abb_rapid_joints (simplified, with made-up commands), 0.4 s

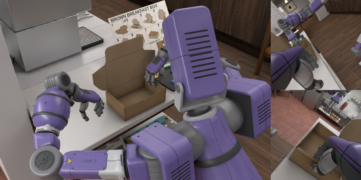R joints 102 48 -55 77 106 -90 -63, 552 -223 929, 0 0 -100, -1 100 0, 5, tips 15 37 124, 21 57 125, 4 57 125, -12 57 121. L joints 109 54 -59 98 114 -88 -48, 481 172 993, -1 0 -100, 6 100 0, 36, tips 15 -21 124, 21 -72 125, 4 -73 125, -12 -73 121. Torso joints 354. Base. Camera -320 569 1783, 63 -48 -60, -62 -79 -2
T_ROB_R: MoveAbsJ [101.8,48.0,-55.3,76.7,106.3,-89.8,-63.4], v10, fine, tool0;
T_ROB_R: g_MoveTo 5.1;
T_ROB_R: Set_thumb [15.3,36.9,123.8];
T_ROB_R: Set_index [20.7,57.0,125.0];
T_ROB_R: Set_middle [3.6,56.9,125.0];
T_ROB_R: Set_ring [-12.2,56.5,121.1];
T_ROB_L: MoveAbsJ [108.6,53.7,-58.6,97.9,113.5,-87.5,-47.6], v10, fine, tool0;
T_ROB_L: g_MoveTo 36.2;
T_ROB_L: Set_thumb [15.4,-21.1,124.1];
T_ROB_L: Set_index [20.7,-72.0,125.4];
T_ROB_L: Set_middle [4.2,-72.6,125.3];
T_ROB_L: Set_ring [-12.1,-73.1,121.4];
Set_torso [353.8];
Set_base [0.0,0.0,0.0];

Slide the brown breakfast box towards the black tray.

T_ROB_R: MoveAbsJ [102.0,48.0,-55.2,76.3,106.1,-90.0,-63.6], v10, fine, tool0;
T_ROB_R: g_MoveTo 6.8;
T_ROB_R: Set_thumb [15.4,35.5,123.9];
T_ROB_R: Set_index [20.9,58.1,125.0];
T_ROB_R: Set_middle [3.8,58.0,125.0];
T_ROB_R: Set_ring [-12.2,57.6,121.2];
T_ROB_L: g_MoveTo 36.4;
T_ROB_L: Set_thumb [15.5,-20.8,124.1];
T_ROB_L: Set_index [20.7,-72.1,125.4];
T_ROB_L: Set_middle [4.1,-72.6,125.3];
T_ROB_L: Set_ring [-12.1,-73.0,121.3];
Set_base [-0.1,0.0,0.0];
